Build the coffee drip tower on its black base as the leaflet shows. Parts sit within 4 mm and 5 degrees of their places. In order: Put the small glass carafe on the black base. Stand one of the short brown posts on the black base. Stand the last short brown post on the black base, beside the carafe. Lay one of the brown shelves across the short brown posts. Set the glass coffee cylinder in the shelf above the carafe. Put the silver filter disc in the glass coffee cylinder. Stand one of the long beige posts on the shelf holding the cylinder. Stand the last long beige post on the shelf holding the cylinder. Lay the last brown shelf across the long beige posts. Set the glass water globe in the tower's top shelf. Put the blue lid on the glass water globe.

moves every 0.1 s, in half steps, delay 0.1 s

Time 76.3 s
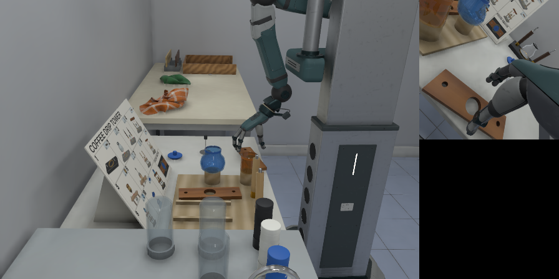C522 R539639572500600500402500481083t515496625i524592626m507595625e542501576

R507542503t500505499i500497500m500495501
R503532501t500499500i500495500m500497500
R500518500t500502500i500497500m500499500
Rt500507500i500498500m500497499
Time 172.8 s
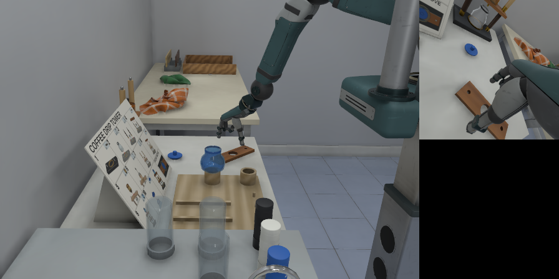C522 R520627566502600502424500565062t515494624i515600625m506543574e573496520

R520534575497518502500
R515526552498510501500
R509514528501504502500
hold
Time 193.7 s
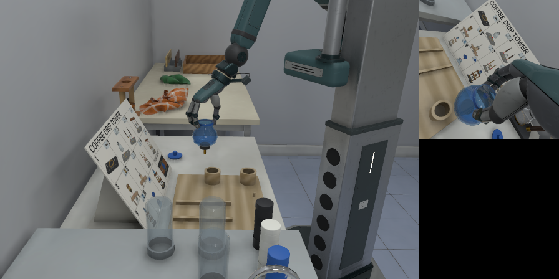C522 R495599529500600500409500458046t515515625i524576625m506577625e557468562

R434432567500518500500
R432434567500516500500
R432434565500516500500
R432434565500516500500
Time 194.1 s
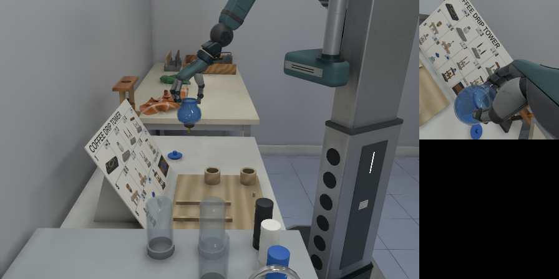C522 R480583544500600500404500471046t515515625i524576625m506577625e560462571

R430434566500514500500
R428436566500514500500
R428438564500514500500
R425438562500512502500
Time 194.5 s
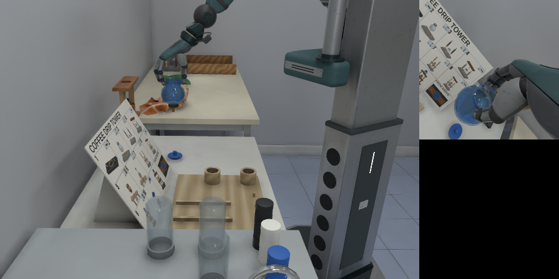C522 R465569557501600500402500482046t515515625i524576625m506577625e560460578

R425438560500512502500
R423440559500510500500
R421440557500510500500
R418444555500510502500
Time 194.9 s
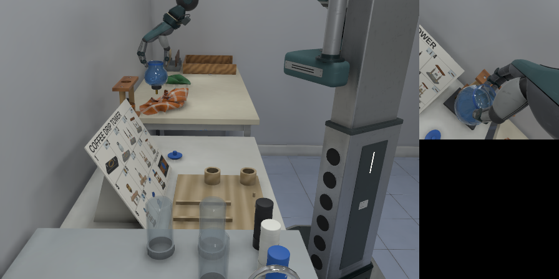C522 R450557568501600500400501490046t515515625i524576625m506577625e557463582

R414446552500508502500
R412456548500508502500t503523495
R411466542500508502500
R426486536500506502500
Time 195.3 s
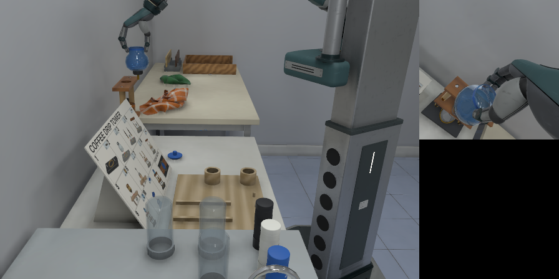C522 R432547579501600500400501497046t516515625i524576625m506577625e548473586

R445500529500504502500
R472504518
R491500507
Rt500522496
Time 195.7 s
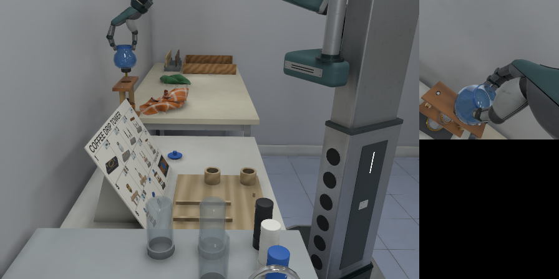C522 R422547583501600500400501499046t517515624i524576625m506577625e539487588

hold
R500500500
R498510498
R498520498
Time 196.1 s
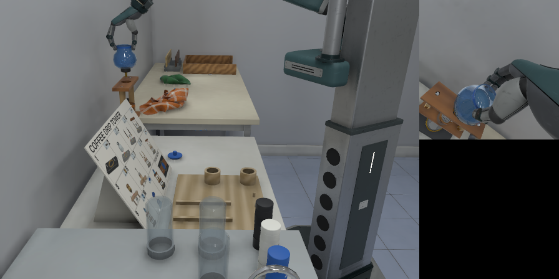C522 R422547583500600500400500499046t516515624i524576625m506577625e539487588

R500524498
R500524500
R500528500
R500536500
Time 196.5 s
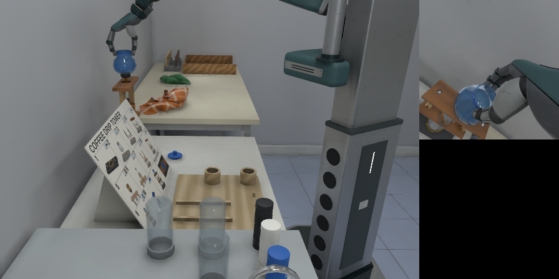C522 R422552583500600500400500499046t516515624i524576625m506577625e539489588

R502540500
R502534500
R502520502
hold
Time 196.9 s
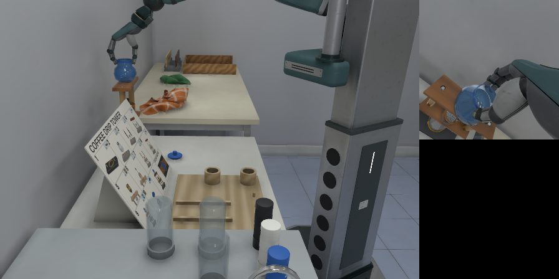C522 R422560583500600500400500499046t516515624i524576625m506577625e538491588

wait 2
Rt501517497i499491498m500491498
Rt500506500i499497500m500497500
Rt500499500i500501500m500501500
Rt500497500i500503500m500503500
Rt500496500i500505500m500505500
Rt500493500i500510500m500509500
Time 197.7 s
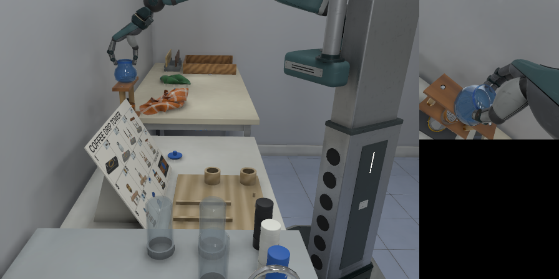C522 R422560583500600500400500499050t516513624i524577626m506578625e538491588

R500500500t500495500i500508500m500507500
Ri500504500m500504500
Rt499500500
hold
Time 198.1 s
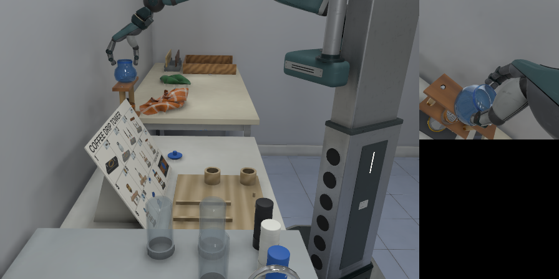C522 R422560583500600500400500499064t515507625i524586626m506586625e538491588

R500496500
R500478500
R503460496
R515450478500496500500
R531452458500494500500
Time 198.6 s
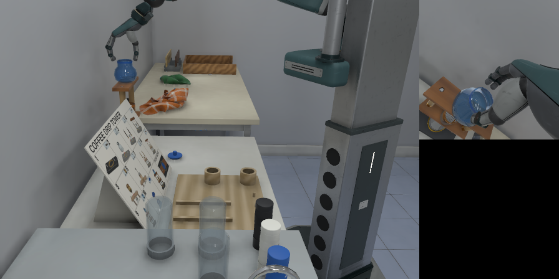C522 R422555582500600500400500499063t515507625i524586626m506586625e538490588

R553478441500490500500
R570510436500490500500
R580544447500490500500
R578568462
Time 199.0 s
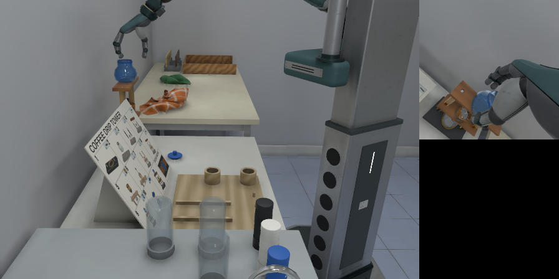C522 R434553571499600500400499492063t515507625i524586626m506586625e545476584

R572584478500496498500
R565592489
R561598500
R555602507
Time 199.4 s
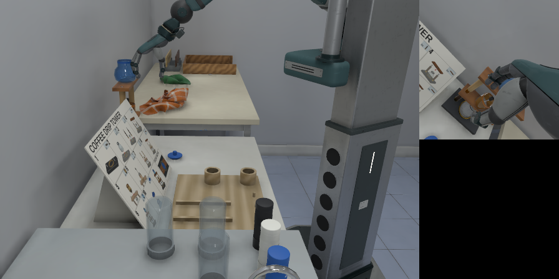C522 R448571567500600500401500489063t515507625i524586626m506586625e550470582

R550604514
R545604516500502500500
R541604519
R537606519500502500500
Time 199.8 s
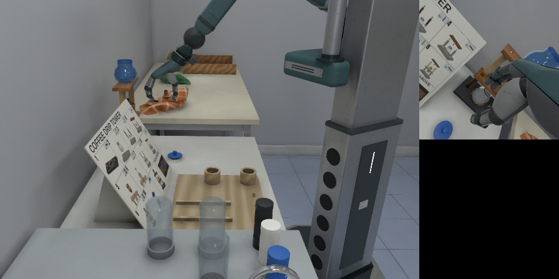C522 R458592570500600500400500490063t515507625i524586626m506586625e547474582

R533608520500504500500
R527608519
R522608517500502500500
R516602514500502500500
